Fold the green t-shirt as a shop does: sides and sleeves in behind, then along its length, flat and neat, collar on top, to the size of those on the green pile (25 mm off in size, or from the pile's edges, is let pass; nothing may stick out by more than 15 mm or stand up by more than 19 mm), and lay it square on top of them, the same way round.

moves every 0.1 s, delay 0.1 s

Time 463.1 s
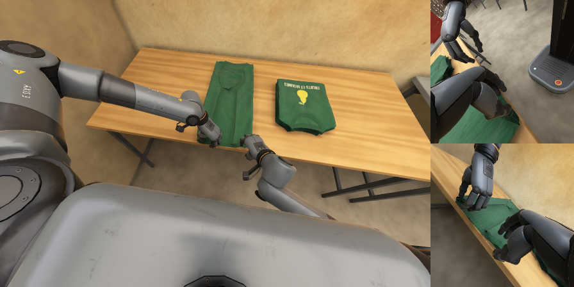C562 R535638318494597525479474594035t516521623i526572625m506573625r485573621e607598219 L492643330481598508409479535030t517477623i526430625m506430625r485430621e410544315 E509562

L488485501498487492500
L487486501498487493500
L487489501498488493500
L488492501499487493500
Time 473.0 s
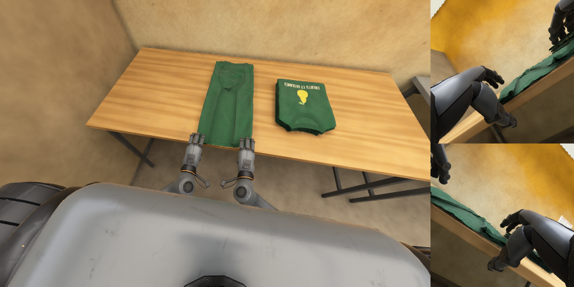C562 R535654326513563577510422562083t517497623i528597625m506597625r483597621e586611216 L484653331513563577489578438083t517503624i528404625m506404625r483403621e410606230 E509562

R500505501502500500500 L499504504503500499500
R500505500503500500500 L499505503502500499500
R500504500503500499500 L499506503502500500500
R500505501502500499500 L500506503503500500500
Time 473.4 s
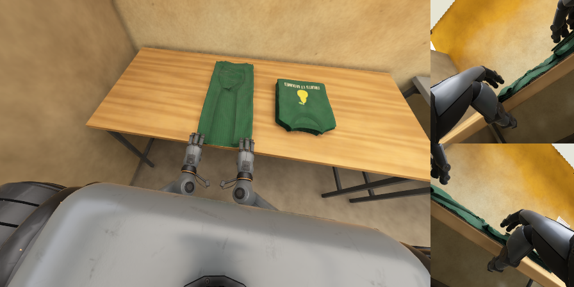C562 R534656327513559579510420559084t517496623i528597625m506597625r483597621e585612218 L484655333513560579491580441084t517504624i528403625m506403625r483403621e411607233 E509562

R500505501502500500500 L500506503
R500506501502500500500 L500506503502500500500
R499506501502500500500 L500506502
R499506501 L501507502501500500500
